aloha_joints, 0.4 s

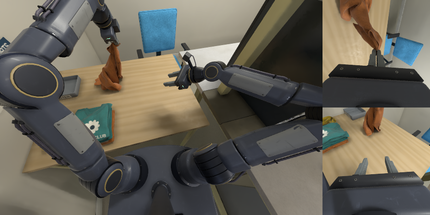R joints 67 29 93 117 -23 29 -37, 449 -79 190, 45 69 -57, 87 -48 12, 51. L joints -24 29 -10 56 -22 70 108, 624 170 302, 52 0 -86, 85 8 52, 3. Torso joints 386. Base. Head -5 58. Camera 41 -6 585, 53 -5 -85, -9 -100 0
[-0.422, 0.500, -0.175, 0.985, -0.382, 1.220, 1.892, 0.02, 1.178, 0.499, 1.630, 2.043, -0.397, 0.499, -0.648, 0.46, 0.386, 0.000, 0.000, 0.000, -0.086, 1.013]

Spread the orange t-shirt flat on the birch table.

[-0.532, 0.391, -0.179, 0.988, -0.464, 1.198, 1.915, 0.00, 1.310, 0.564, 1.776, 2.077, -0.373, 0.508, -0.675, 0.46, 0.386, 0.000, 0.000, 0.000, -0.086, 1.013]
